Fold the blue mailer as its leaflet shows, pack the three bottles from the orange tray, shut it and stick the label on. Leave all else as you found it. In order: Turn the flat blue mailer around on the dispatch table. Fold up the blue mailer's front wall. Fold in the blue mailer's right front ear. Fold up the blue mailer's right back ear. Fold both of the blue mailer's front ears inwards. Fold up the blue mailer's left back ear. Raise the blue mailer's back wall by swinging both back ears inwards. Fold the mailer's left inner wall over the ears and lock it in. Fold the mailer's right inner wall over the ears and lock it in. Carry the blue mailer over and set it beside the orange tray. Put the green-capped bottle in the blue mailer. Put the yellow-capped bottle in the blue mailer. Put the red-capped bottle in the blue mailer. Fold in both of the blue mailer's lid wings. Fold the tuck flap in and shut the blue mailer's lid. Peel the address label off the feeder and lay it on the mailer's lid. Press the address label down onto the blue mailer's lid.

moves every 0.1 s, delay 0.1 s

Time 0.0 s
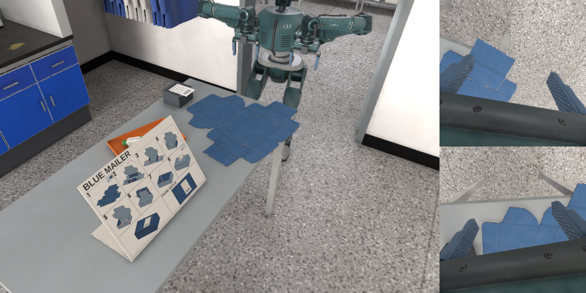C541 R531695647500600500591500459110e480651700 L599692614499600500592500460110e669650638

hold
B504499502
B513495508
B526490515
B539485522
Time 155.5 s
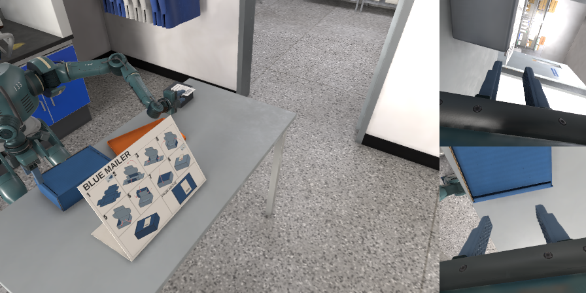C541 R337710446500600500579500439066e264658430 L454722599551516585508401513032e379683603

hold
L500500501500500500500
L501501502
L504502508
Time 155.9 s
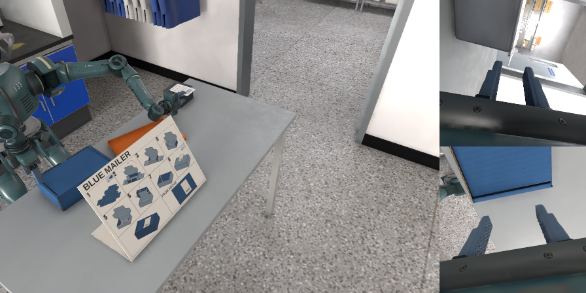C541 R337710446500600500579500439066e264658430 L454723598551514585507401512032e380684602

L507503514
L509504517
L509503516500500500468
L505499509
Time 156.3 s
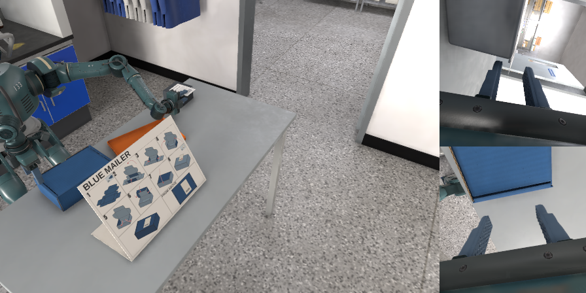C541 R337710446500600500579500439066e264658430 L457724604551514585507401512032e379685604

L502495503
L500495500
hold
hold
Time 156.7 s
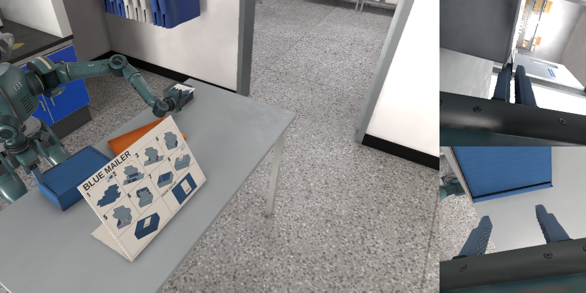C541 R337710446500600500579500439066e264658430 L458723606551514585507401512004e379685605

hold
hold
hold
L502494499
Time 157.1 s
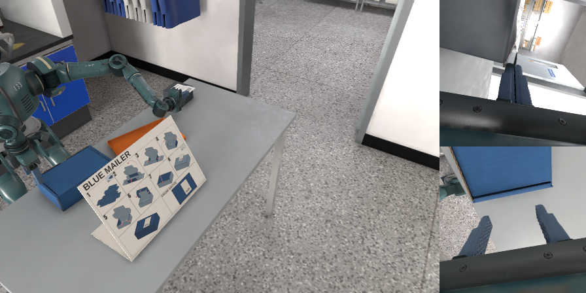C541 R337710446500600500579500439066e264658430 L458722606551514585507401512000e379685605

L504486498499500501500e500491498
Re500498502 L507471496495500503500e500483502
L507459495492501504500e496479507
L507461490492507504500
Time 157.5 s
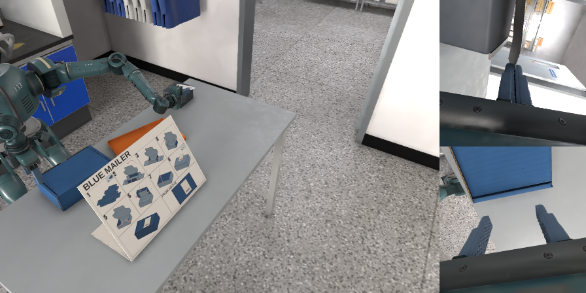C541 R337710446500600500579500439066e264658430 L460716605550518585509402515000e379681605

L508471482494513503500
L507483473496519501500
L504491466498524500500
L501494462499526499500
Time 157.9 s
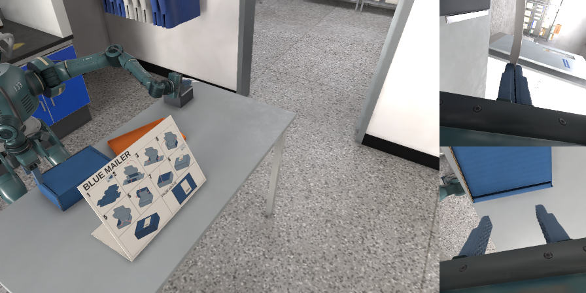C541 R337710446500600500579500439066e264658430 L462703599560527575516404522000e376675611

L498494458499526498500
L495494455499526499500e493497514
L491494453499526499500
L487494451500526499500
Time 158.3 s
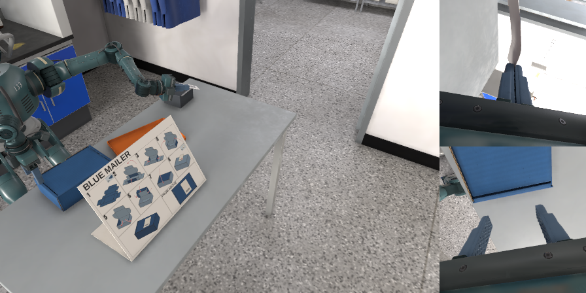C541 R337710446500600500579500439066e264658430 L461700579587527542523404515000e373674619

L484494450501526499500
L481494447501526499500
L477494447500525499500e497498505
L473495446500526499500e497496504
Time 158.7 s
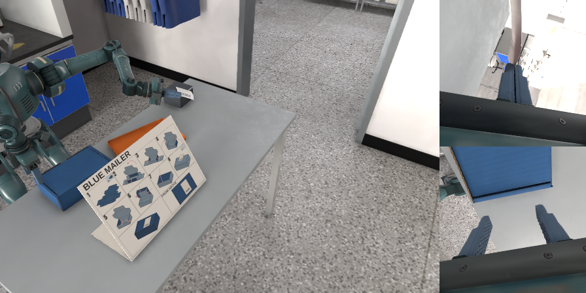C541 R337710446500600500579500439066e264658430 L454697557597525505525403505000e371675623

L471495447501526499500e498497502
L468496447502526499500e500499499
L465496447502526499500e501498497
L462497448502526499500e501495497
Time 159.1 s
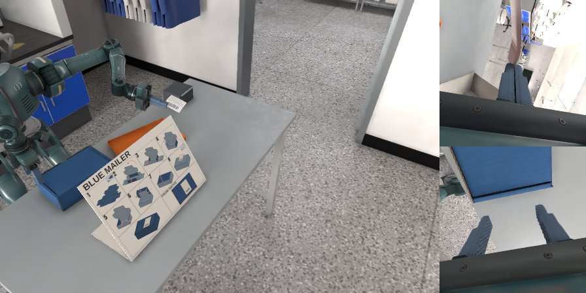C541 R337710446500600500579500439066e264658430 L440695534592524468523403494000e370673624

L460498450502526500500
L458498452502526500500
L455499453502526499500
L454501456502526499500
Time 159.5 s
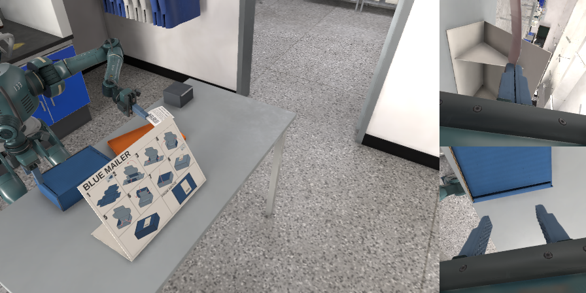C541 R337710446500600500579500439066e264658430 L425693514576524440518403483000e371671621

L453501459502526500500e503489487
L453502462503526500500
L452502465503526500500
L452504469503525500500
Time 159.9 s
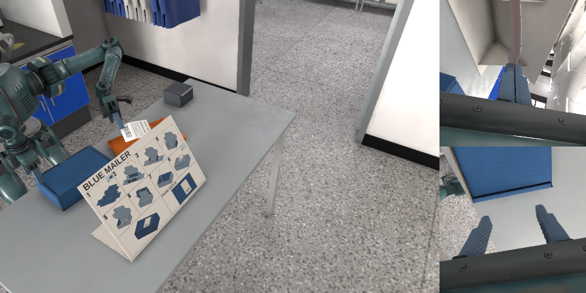C541 R337710446500600500579500439066e264658430 L401694494543527414507404474000e373668615

L451505472503526500500
L453505477503526500500
L453505480503526501500
L455506485503525501500
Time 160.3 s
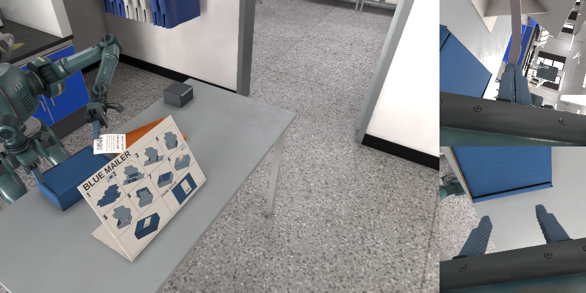C541 R337710446500600500579500439066e264658430 L379696482507531405495405469000e373660607

L455506489504526501500
L457506494504526501500
L459506498504526502500e499490477
L462506503504525502500e503501481
